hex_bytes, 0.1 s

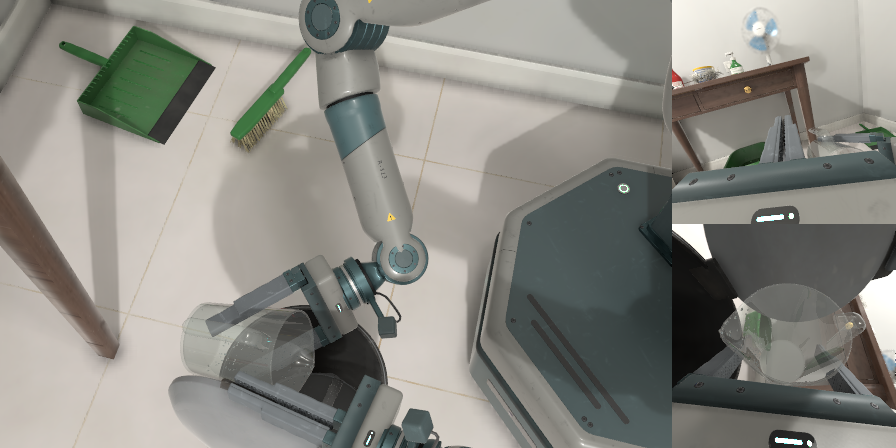R -153 1037 378, -88 15 -46, -26 -95 19, 117. L -116 867 271, -91 0 42, 42 10 90, 5. Camera 1483, -1 88 48, 100 1 0

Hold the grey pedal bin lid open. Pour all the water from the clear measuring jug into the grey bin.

8037F77FC8A57E4896294800800800800800800FFF
